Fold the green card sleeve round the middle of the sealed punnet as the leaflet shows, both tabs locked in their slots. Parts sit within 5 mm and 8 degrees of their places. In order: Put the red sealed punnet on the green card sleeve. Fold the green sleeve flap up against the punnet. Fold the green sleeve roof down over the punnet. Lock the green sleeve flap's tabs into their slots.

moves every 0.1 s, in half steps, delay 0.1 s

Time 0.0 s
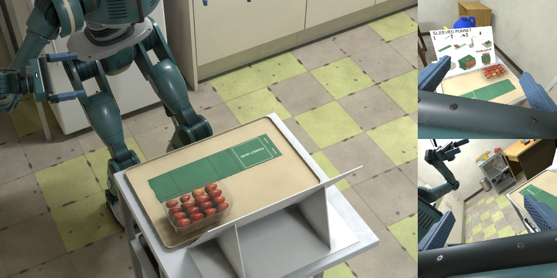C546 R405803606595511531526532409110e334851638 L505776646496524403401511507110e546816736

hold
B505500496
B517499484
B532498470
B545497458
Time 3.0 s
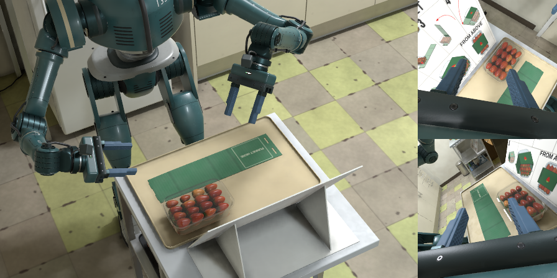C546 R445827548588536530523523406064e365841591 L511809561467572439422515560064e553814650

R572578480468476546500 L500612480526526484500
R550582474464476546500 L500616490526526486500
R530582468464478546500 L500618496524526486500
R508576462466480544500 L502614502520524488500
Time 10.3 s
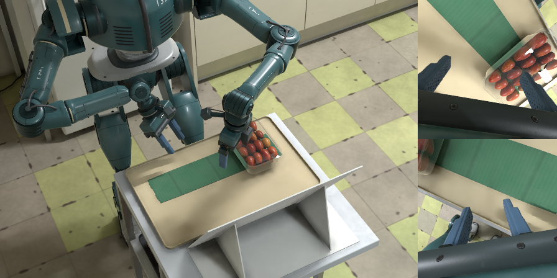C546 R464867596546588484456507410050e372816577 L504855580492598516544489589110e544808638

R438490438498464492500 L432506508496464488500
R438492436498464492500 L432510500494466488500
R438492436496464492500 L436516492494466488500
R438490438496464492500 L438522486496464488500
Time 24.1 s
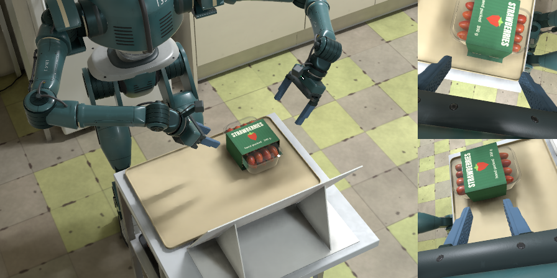C546 R493848587563571531545500410050e383805574 L547850613450583475455500589108e567810701

done
